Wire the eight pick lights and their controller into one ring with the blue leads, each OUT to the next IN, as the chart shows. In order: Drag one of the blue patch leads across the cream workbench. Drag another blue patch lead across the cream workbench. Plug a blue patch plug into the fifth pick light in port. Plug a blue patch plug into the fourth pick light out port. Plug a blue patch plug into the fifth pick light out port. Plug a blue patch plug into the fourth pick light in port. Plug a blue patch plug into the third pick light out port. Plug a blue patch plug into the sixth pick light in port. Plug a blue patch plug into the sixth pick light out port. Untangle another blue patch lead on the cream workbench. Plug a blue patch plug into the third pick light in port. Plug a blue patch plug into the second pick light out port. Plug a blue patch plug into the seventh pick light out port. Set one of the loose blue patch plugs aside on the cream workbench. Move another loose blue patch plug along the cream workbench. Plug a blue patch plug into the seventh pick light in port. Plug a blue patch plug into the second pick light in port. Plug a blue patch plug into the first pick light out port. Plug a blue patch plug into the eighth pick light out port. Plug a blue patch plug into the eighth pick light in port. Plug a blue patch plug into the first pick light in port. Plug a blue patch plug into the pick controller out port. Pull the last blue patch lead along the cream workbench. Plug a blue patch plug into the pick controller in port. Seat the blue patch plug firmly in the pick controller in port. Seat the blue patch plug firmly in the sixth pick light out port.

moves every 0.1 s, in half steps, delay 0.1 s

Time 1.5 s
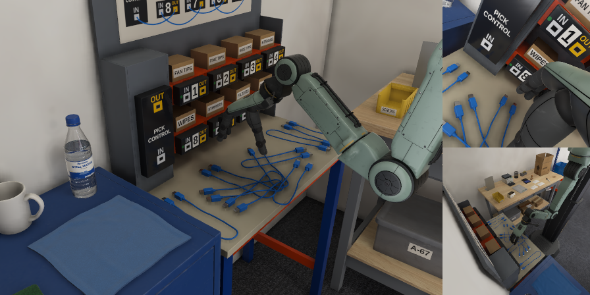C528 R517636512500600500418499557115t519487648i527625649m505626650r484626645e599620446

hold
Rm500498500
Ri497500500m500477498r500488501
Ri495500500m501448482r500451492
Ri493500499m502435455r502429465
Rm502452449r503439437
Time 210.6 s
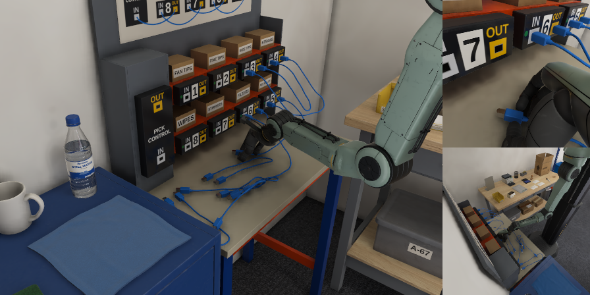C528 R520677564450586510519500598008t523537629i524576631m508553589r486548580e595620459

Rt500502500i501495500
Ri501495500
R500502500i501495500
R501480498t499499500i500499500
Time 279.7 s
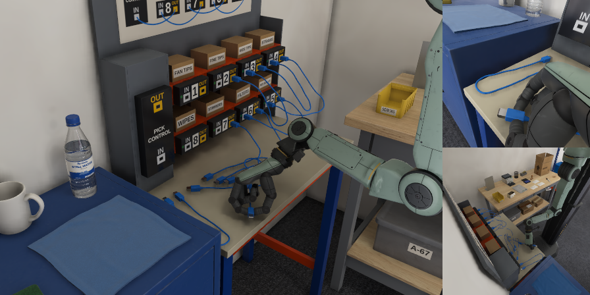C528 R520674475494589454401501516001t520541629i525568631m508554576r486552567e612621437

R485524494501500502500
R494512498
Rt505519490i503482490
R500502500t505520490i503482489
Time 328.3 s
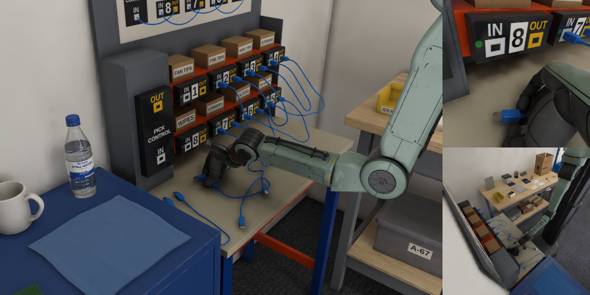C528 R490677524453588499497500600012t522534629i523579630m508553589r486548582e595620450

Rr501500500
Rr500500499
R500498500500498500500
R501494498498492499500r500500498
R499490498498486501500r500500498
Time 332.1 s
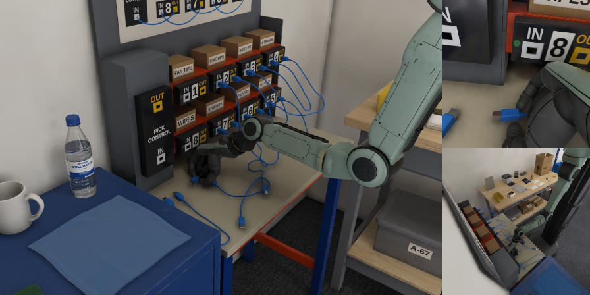C528 R485677522463589474442500582012t522534629i523578630m508553590r486548580e590619458

R505484497504512491500
R502484499507512489500
R502484501507512489500
R502486501506510491500
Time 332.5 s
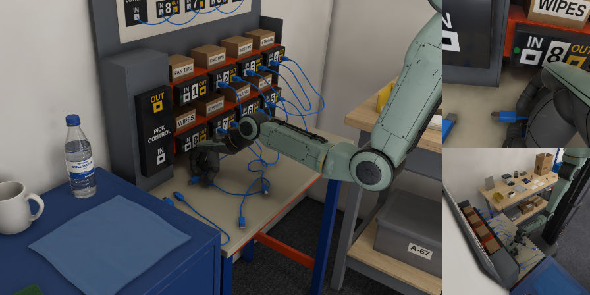C528 R486673522467593481450500587012t522534629i523578630m508553590r487548580e591619456

R502490499504508493500
hold
R500498500
hold
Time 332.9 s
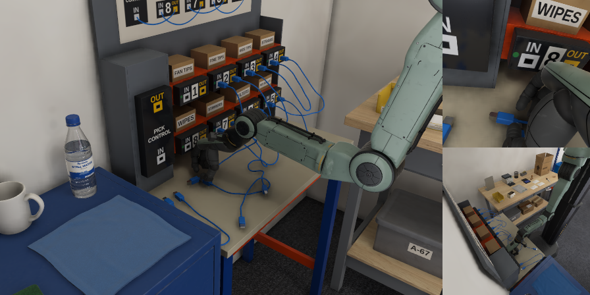C528 R487672522470594484453500589012t522534629i523578630m508553590r487548580e590619455

hold
R492504498498494501500i500500501
R486510496493490504500
R484514498492490506500
R484518500492490506500
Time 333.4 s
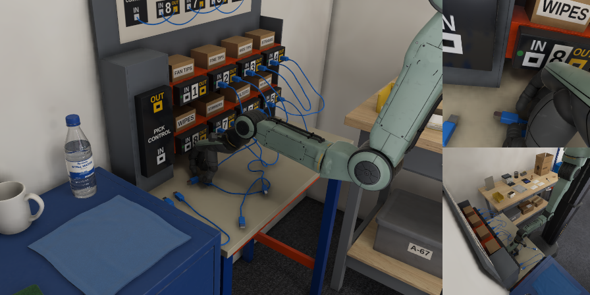C528 R485674521468592479449502586012t522534629i523577631m508553590r487548580e589619457

R489520501i500501500
R494520500
R498514499
hold
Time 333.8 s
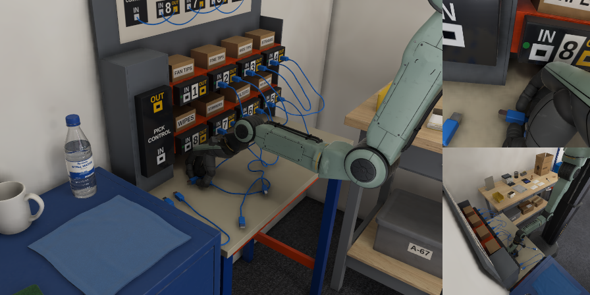C528 R483677521467591476447503585012t522534629i524578630m508553590r487548580e588619458

Rt500501500
hold
R502506501498500499500t501502500i500499500
R502506501494500507500t500505500i500495500
R504506501490500514500
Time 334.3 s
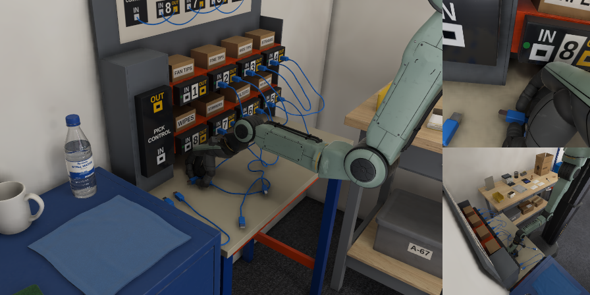C528 R483677521466591475446503584010t522535629i524577630m508553590r487548580e588619458

hold
R504504499497500503500i501496501
R502504499t500501500i501496501
R502502499498502499500t500501500i501495500
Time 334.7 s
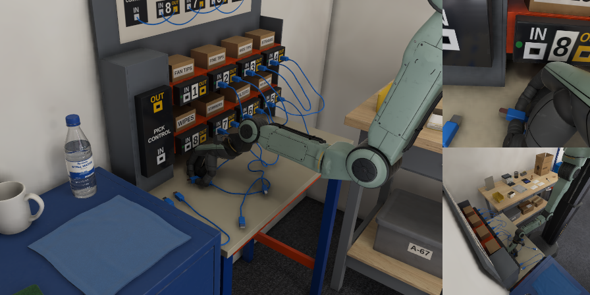C528 R483677521460587472446503584003t522540629i524572631m508553590r487548580e589619458

R510488492498506499500t500499500i500499500
R516472486500510500500t501507497i501492496m500500498r500500498
R513468489502520501500t501514493i502487493m500499496r500500496
R508474494501532498500t502517492i503485491
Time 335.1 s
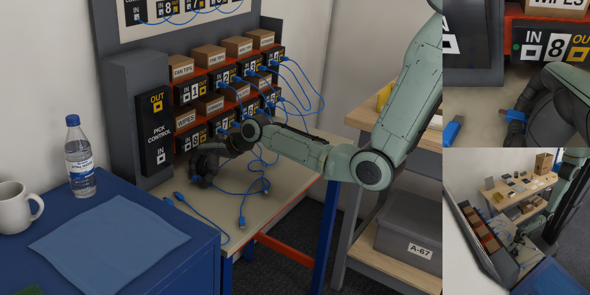C528 R485673520458587474452503588001t522540628i525569631m508553589r487548579e593620454

R503476497501536498500t502518491i503483490m500500496r500500496
R501478496502536501500t502519490i503481489m500500496r500500497
R501478496502536501500t502519490m500500496r500500497
R503478495501536498500m500500496r500500497
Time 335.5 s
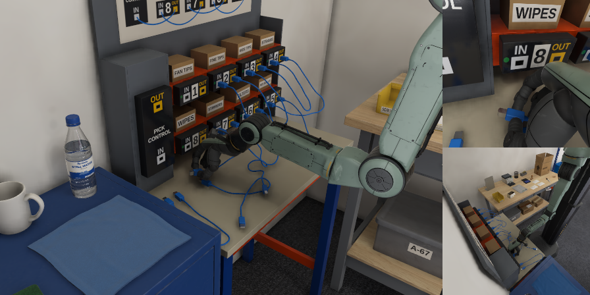C528 R486668519453587487477502597000t522542628i525569631m508552583r487548574e595620450

R503476495502536499500i504481488m500500496r500500497
R505472497507534498500m500500496r500501497
R508464500518526494500m500500497r500501497
R514458502527518491500
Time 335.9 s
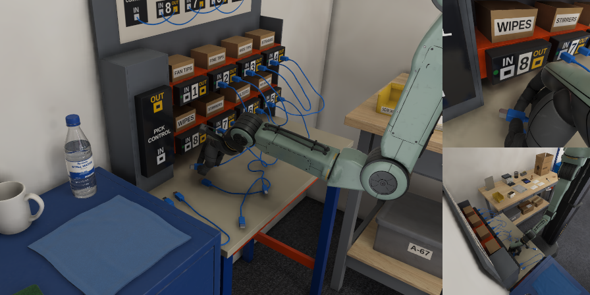C528 R487662519453588503503498600000t522542629i524569631m508552578r487549571e594620449

R518456503532514490500m500501498r499501498
R518456503532510490500
R516456502532510488500
R515456504534512488500m500501499r500502499
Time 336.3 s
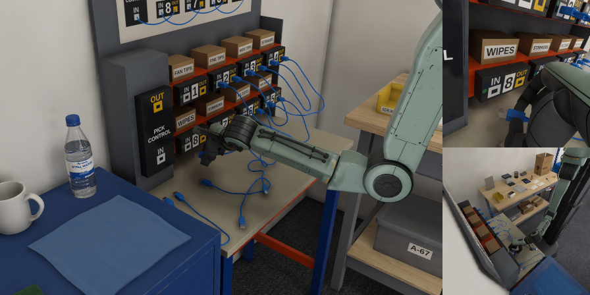C528 R491652521461587529512474596000t522542628i524569631m508553576r486550568e594621447

R515458504534512490500
R517458505532510488500
R517458505532510488500
R515460506532512490500
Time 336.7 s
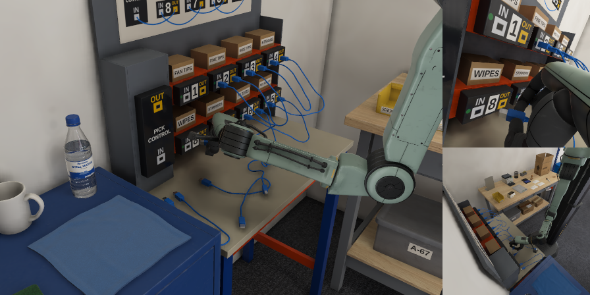C528 R496641523471580553517450585001t522542628i524569631m508554575r486552567e594621446

R513464506532512490500
R511464507534512488500
R510466509534512488500
R510468511532512490500
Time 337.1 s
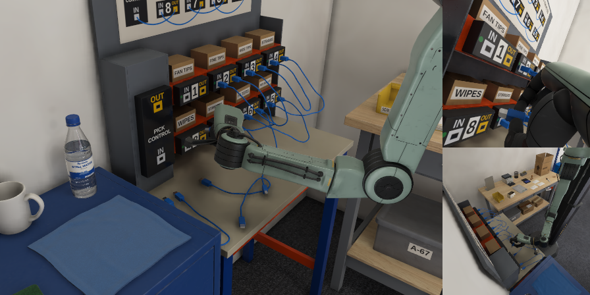C528 R499632525483565574519429568001t522542628i524569631m508554575r486552567e591620446

R507470512532512490500
R505472514532512490500
R502472515532510490500t503517491i504483489
R504474516534510488500t502513493i503486492m500500499r500500499
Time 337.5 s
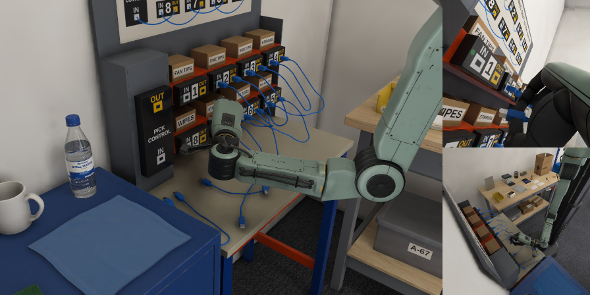C528 R501624528495547588517413547001t522542629i524569631m508554575r486552567e586619447

R504474516534512488500t501509496i502490495
R502474517532512490500i502491495
R502476517532512490500
R504474518534512490500m500500501
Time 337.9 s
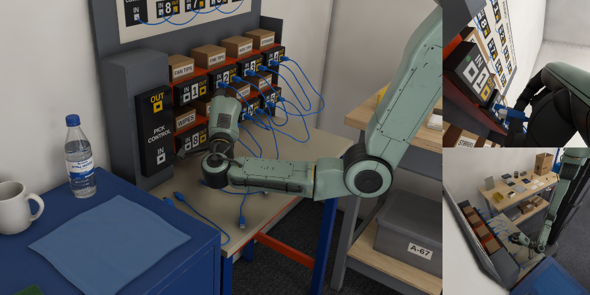C528 R502618532506523597512403522001t522541629i525569632m508554574r486552567e580618450

R501474519531510492500r500500501
R496478522529510491500
R482488528520508495500
R469498531509504498500
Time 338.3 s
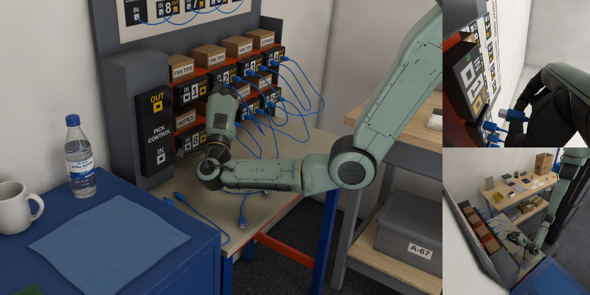C528 R502612537515499599506400498001t522541629i525569632m508554575r486552567e571614455

R476502521502502499500t502510495i502490494
Rt502512494i502488493
Rt502511494
Rt501509496i501491495
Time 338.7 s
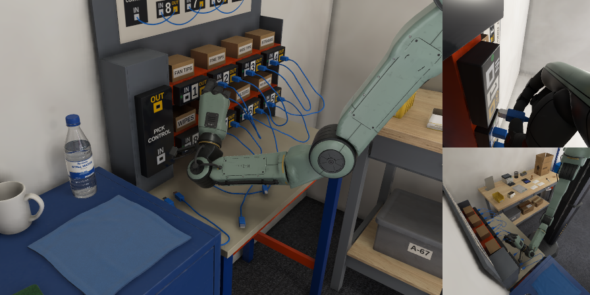C528 R498612540516496599505400495001t522541629i525569631m508554575r486552567e566612458

hold
hold
R495498503502502499500
R493496504507504498500
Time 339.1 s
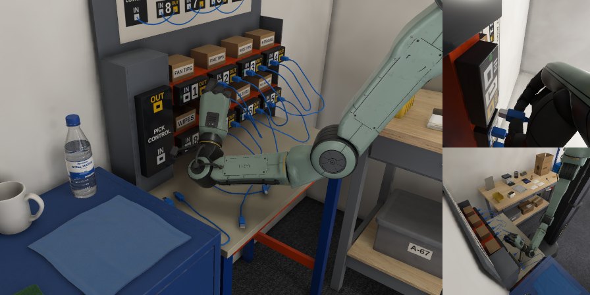C528 R498612540516497599505400496001t522541629i524569631m508554575r486552567e566612458

R492498506507506498500
R492498508504508499500
R492498508504506499500
R490498508504504499500
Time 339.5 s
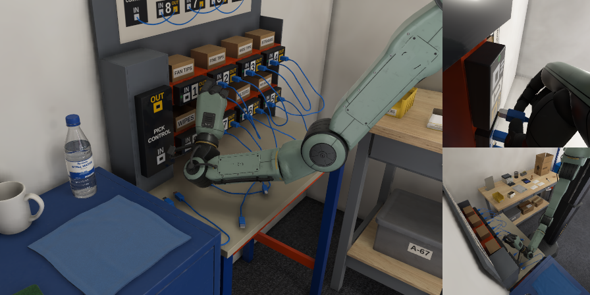C528 R496611542521491597504401490001t522541629i524569631m508554575r486552567e559608461

R490498508
R490498508t502510495i502490494
Rt502509496i502491495
R497500503t502511495i502489494
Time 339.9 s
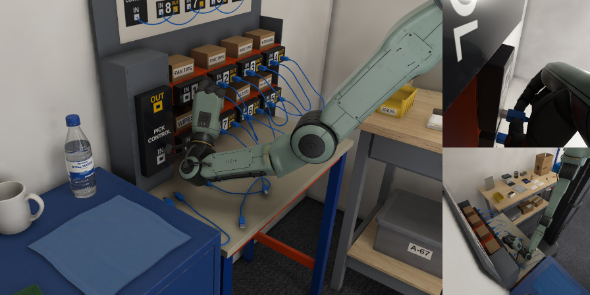C528 R495611543522490597503401489001t521541628i524569631m508554575r486552567e555606463

Rt503513494i503487493
Rt503515493i503485491
Rt503517492i503484490
Rt503518491i500482489
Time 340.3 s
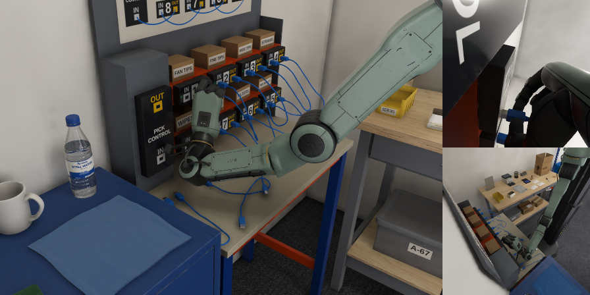C528 R495611543522490597503401489000t522542628i529568631m508554575r486552567e555606463

Rt504519490i500482488
hold
hold
hold
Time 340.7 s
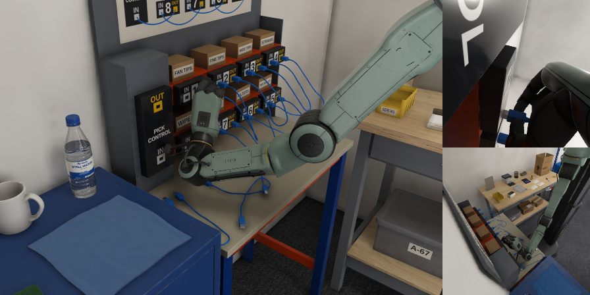C528 R494611543522490597503401489001t521541628i524568631m508554575r486552567e555606463

hold
hold
hold
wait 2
R495500503500498500500
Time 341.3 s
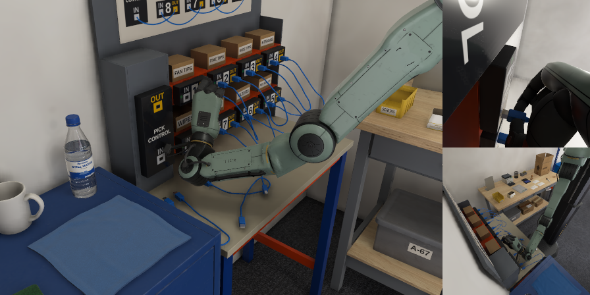C528 R494611543522490597503401489001t521541628i524568631m508554575r486552567e555606463

R492500506499494502500
R492500508499494502500
R492500506499494502500
R490500508499494502500
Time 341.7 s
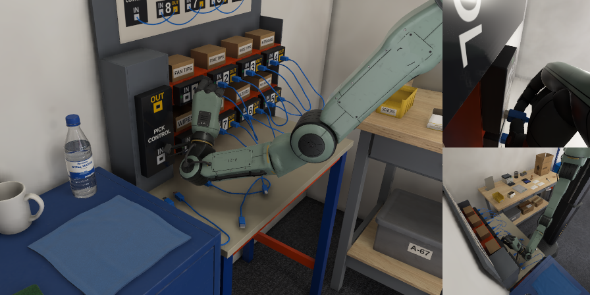C528 R494611544518491598505401490001t520541628i524568631m508554575r486552567e556606463

R487500509499494502500
R485500509498494501500
R485500510498492501500
R485502510499494502500
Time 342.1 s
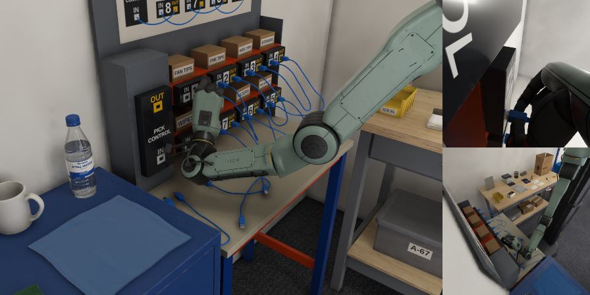C528 R492611545513492599507401491001t519542628i524569631m508554575r486552567e557607463

R485502510499494502500
R484500512499494502500
R486500515500494500500
hold
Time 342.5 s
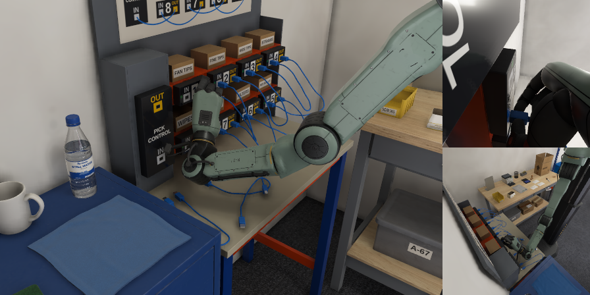C528 R491611545509492599508401491001t518542628i524569631m508554575r486552567e558607463

R486502513498498499500
hold
hold
R494500507500500500500t505514493i503485491
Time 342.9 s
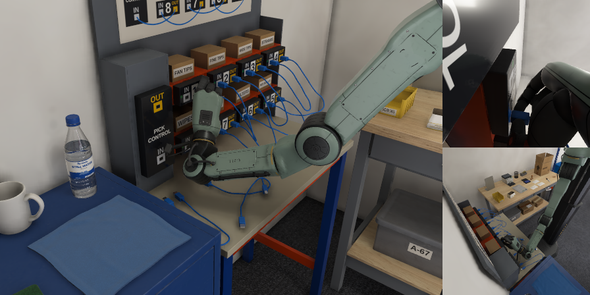C528 R491611546508492599509401491001t518542628i524569631m508554575r486552567e558607463

R499500502t502505498i501494497
Rt500499500i500501500
R501500498
R504500476i500501500
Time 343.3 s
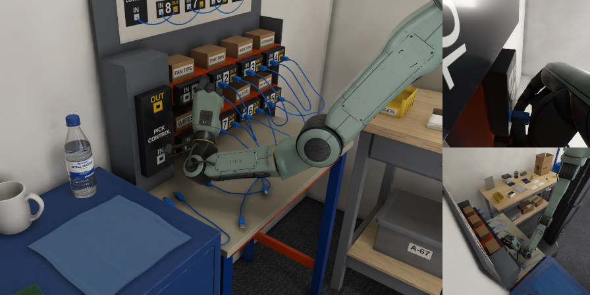C528 R491611545508492599509401491002t518541628i524570632m508554575r486552567e559608462

R508502454498500501500t500499500i500501500
R507500450488500507500t500497500i500503500
R505498458477500515500t501493501i499508499m500499504r500498503
R502498469473500518500t502494501i499507499m500498508r500497507
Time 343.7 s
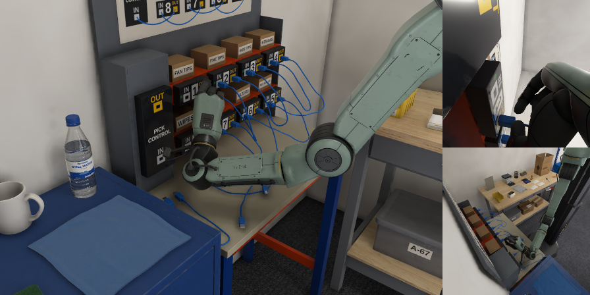C528 R492611536508502600515401501007t518538628i524574631m508554576r486552568e565612455

R501500480470500519500t503497500m500499510r500497508
R500500484468500520500t503500500i500501500m500499508r500498508
R501500482468500520500m500500506
R501498480468500519500r500500504
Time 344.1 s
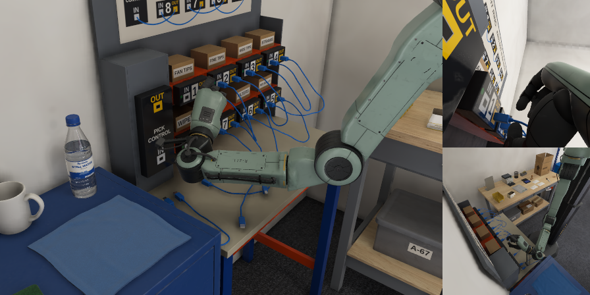C528 R492613531505527596529408524011t522535628i523578631m508552587r486548578e567613451

R501498480468500519500m500500502
R502498484470500521500
R502498484470498521500
R502498484468498519500
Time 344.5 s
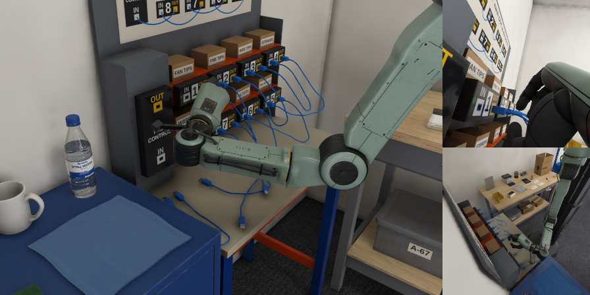C528 R492613527498549587543422545011t522535628i523578631m508552589r486548580e569614449

R502500484468500519500m500500501
R500506485469494515500
R499512487473486509500
R498518491479476503500
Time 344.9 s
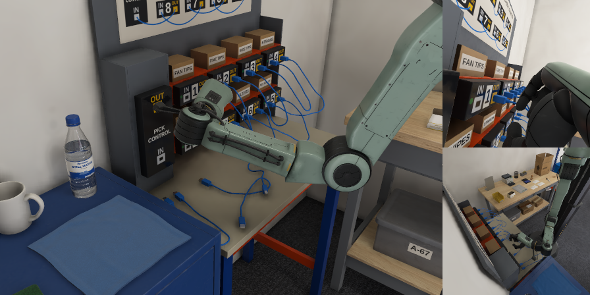C528 R492615523487567573547440564011t522535628i523578631m508552590r486548580e571615448

R497522495486470496500
R497524497489468495500
R497524497489466495500
R500526494489466495500
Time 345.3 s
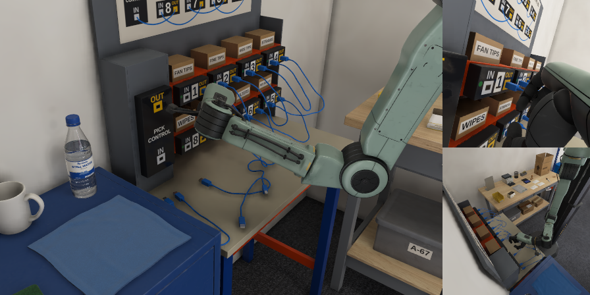C528 R490621521473575560528446579011t522535628i523578631m508552590r486548580e583619448

R504524491491466496500
R509524488491466494500
R512524485489466493500
R517524482489466495500
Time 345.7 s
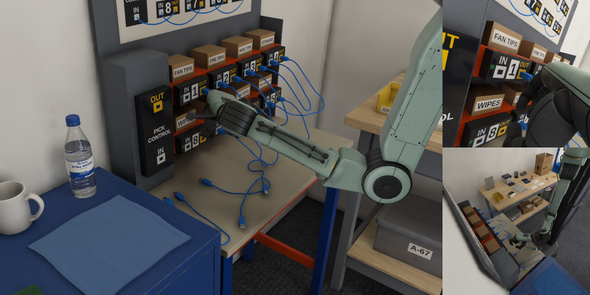C528 R491627518464581546503452588011t522535628i523578631m508552590r486548580e595621446

R520524480491466496500
R520522478491466494500
R520522478491466494500
R518522478489466495500
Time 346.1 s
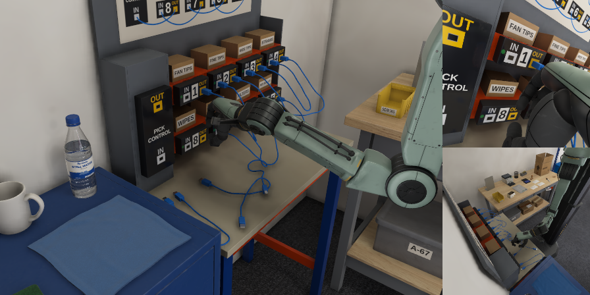C528 R495632512458586529478459588011t522535628i523578631m508552590r486548580e608621443

R518524478489466495500
R520524478489466495500
R520524478487466494500
R518522478487466494500
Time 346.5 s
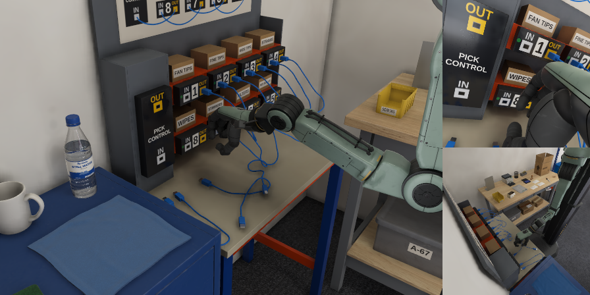C528 R500637507456589510454468583011t522535628i523578631m508552590r486548580e614621439

R518522478487466494500
R518524478487468494500
R516524477487468494500
R519524476485466494500
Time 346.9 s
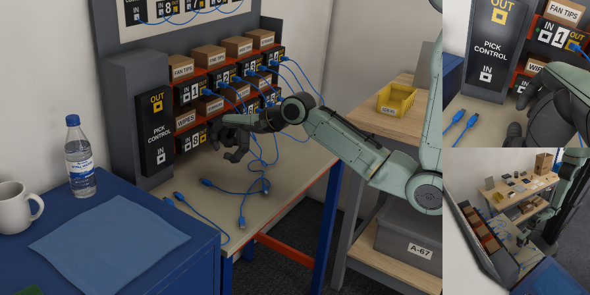C528 R504643501460591491433478571011t522535628i523578631m508552590r486548580e615621436

R519524476485466494500
R521524475487468494500
R526526472487468493500
R531528467487466493500
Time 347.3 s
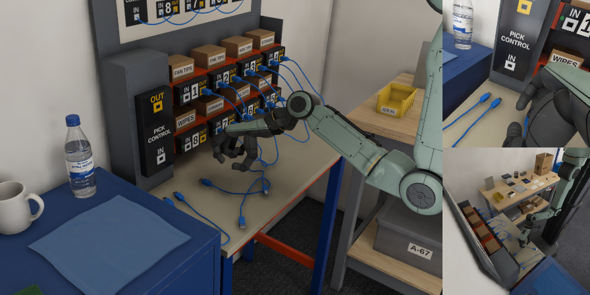C528 R509648494469591473417487554011t522535628i523578631m508552590r486548580e612621437

R534530464485466494500
R539532461485466494500
R542534459487466493500
R544540458487468493500
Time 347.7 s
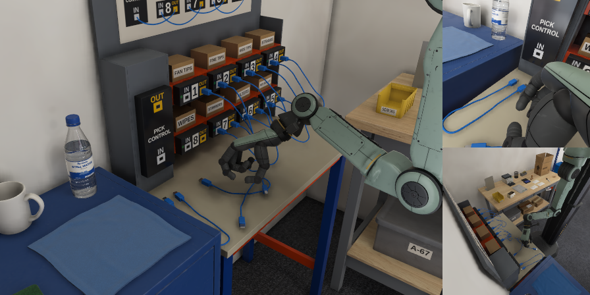C528 R518655485481589458405495531011t522535628i523578631m508552590r486548580e611621437

R542546459487470493500
R528552472491480494500
R512552487497490497500
R503532495
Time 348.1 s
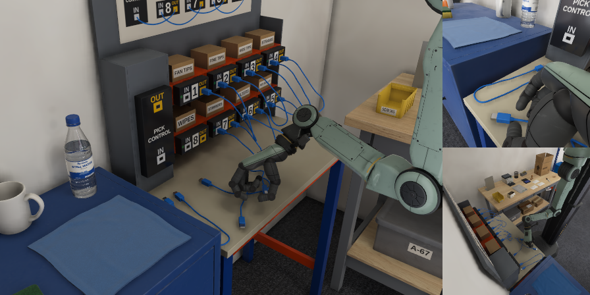C528 R524666478491587451401499516011t522535628i523578631m508552590r486548580e611621437

R502510501
hold
R500500500
R496502499
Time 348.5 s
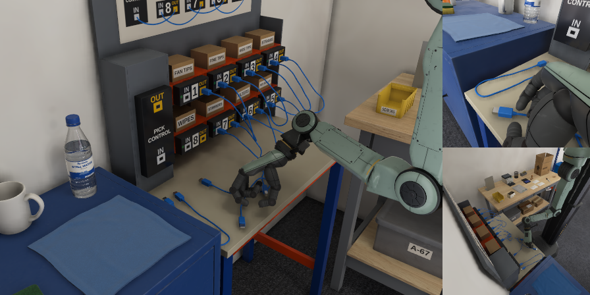C528 R525667478492587451401499516011t522535628i523578631m508552590r486548580e611621437

R482512489500492500500
R468522481500484500500
R464532478500484500500
R468536481500488500500
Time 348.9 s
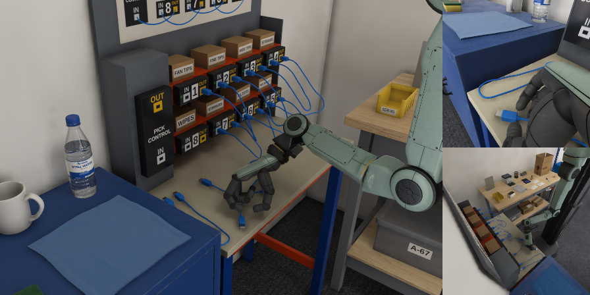C528 R519672475496587450400500507011t522535628i523578631m508552590r486548580e608621441

R482534489500492500500
R495526497
R500514500
hold
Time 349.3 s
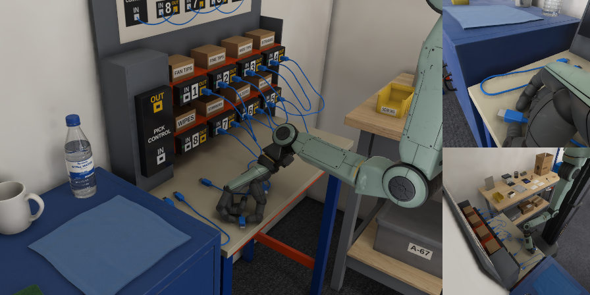C528 R517677473498586450400500503011t523535628i523578631m508552590r486548580e606621443

hold
Rt500501501i500498500
Rt499504500i500495500
hold
R501504498t499504500i500495500
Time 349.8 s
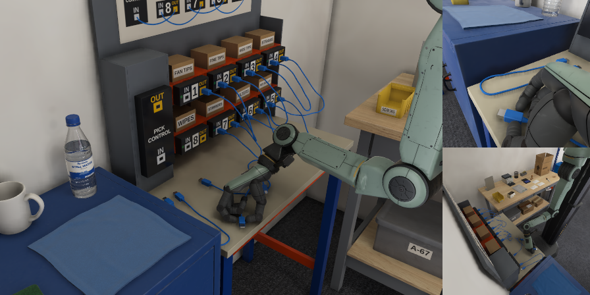C528 R517677473498587450400500503006t523537628i524574631m508552590r486548580e606621443

Ri501495500
Ri501495500
Rt499497500i500499499
Rt500506497i501493496m500500498r500500498
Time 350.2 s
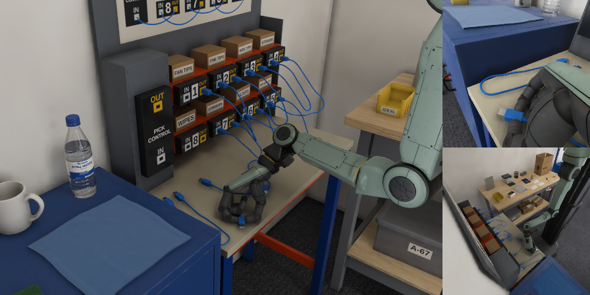C528 R517677473498587450400500503003t523539628i524571631m508552590r486548580e606621443

Rt501514494i502486492m500499496r500500496
Rt502519492i504482490
Rm500500496r500500496
Rt502518491i504482489m500500496r500500497
